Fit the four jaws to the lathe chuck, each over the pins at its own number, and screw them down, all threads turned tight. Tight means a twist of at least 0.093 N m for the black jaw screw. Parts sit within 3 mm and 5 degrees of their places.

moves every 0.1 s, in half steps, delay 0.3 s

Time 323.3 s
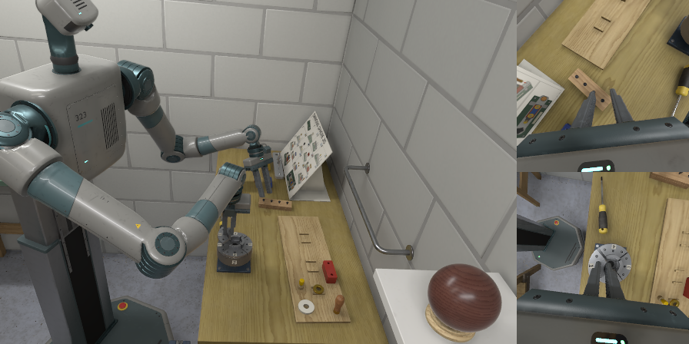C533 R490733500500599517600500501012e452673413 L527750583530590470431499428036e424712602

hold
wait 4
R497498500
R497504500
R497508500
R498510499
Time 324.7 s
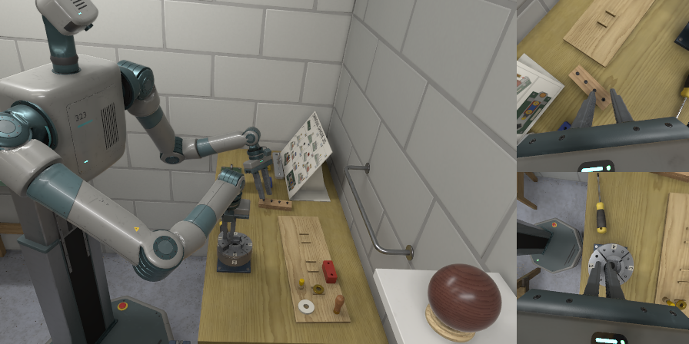C533 R490738500500598517600500499012e450675414 L527752583531591472433500426036e424713601

R497510497
R497510497
R498510499
R497510500
R497510500
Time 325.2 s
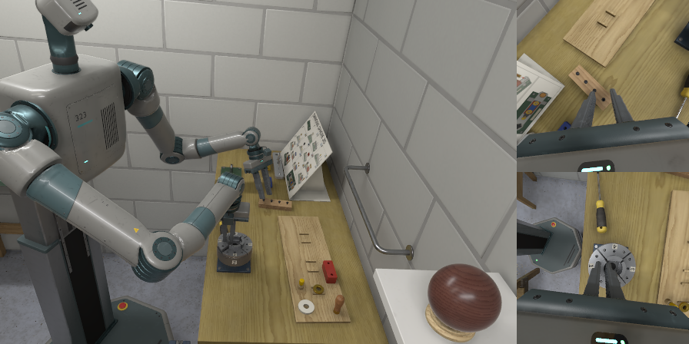C533 R490741500500598517600500499012e450676414 L527752583531591472433500426036e424712601

R496508499
hold
hold
L497502500500500500485
L499506502
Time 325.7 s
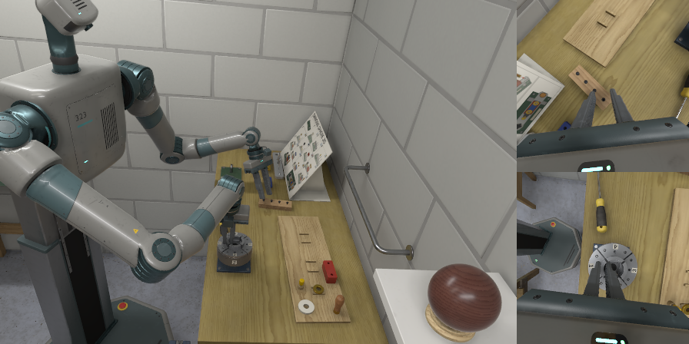C533 R490743501500598517600500499012e449677414 L527752583531591472433500426036e424712601

L497514503498500499500
L497520503
L497522500
L497520500
L496516499
L497510500
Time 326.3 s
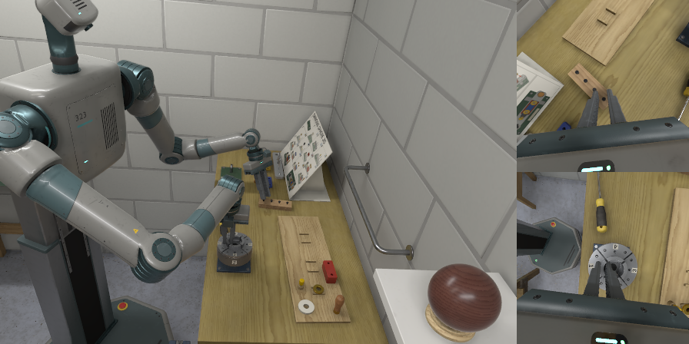C533 R490743501500598518600500498012e449678414 L527754584531591471433499426021e423713600

L498504499
hold
hold
R497502497498500499511 L498496499501502498480
hold
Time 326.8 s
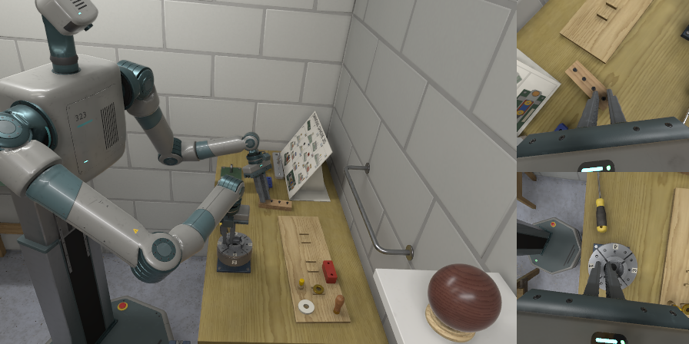C533 R490743501500598518600500499012e449678414 L527758584531591471433500426021e422714599

R498500499 L496496499500500500500
hold
hold
L498498499
hold
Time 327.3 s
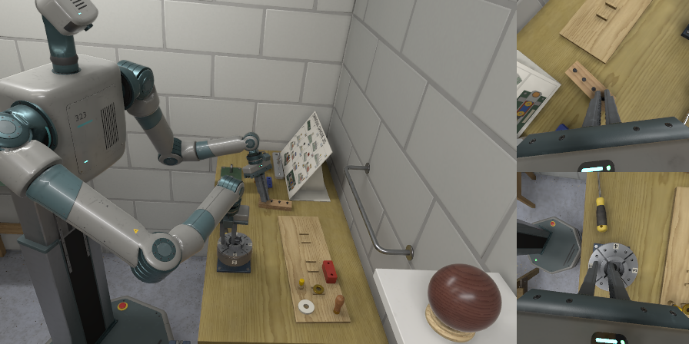C533 R490744500500599517600500499023e449678414 L527758584531591471432500426009e422714599

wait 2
R498486499 L497486500
R497472497503502500500 L496472499501502498500
R497452495508504499500 L494452498503506500500
R496438489517506496537 L492434494507514501500
R495424469529510493500e466506419 L480412480512528502500
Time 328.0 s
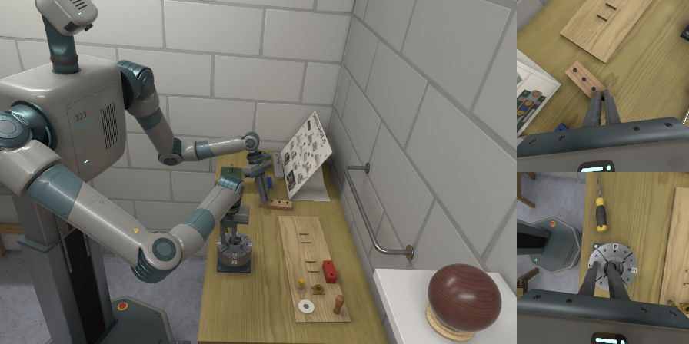C533 R490742500500599517600500498023e449677414 L527757584531591471433500426009e422714599

R494418445543514492500 L466400463516544503500
R492416420552518491500 L452396439519556503500e542452556
R489416404557520491500 L442402417519566503500e551424585
R487422397556518492500 L439416399516572503500e563406595
R487426397553516493500 L437434389513574503500e578398584
